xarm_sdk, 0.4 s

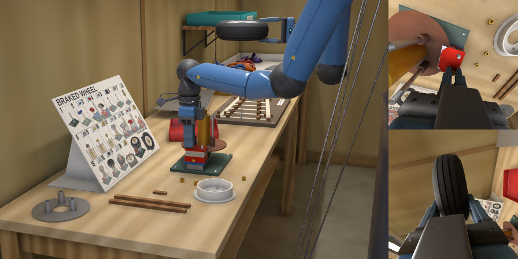R 334 -493 402, 100 5 0, 0 0 -100, 68. L 506 40 97, 0 0 -100, -3 100 0, 12. Camera 179 1456 556, 21 -94 -28, -98 -21 -1
right.set_servo_cartesian([333.9, -492.9, 401.7, -90.1, -0.1, -87.1])
right.set_gripper_position(613)
left.set_servo_cartesian([505.9, 39.9, 97.0, -179.9, 0.2, -178.1])
left.set_gripper_position(109)

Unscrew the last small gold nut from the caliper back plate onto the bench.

right.set_servo_cartesian([333.6, -491.8, 404.4, -88.6, -0.2, -87.0])
right.set_gripper_position(521)
left.set_servo_cartesian([505.8, 40.8, 96.7, -180.0, 0.1, -129.6])
left.set_gripper_position(0)
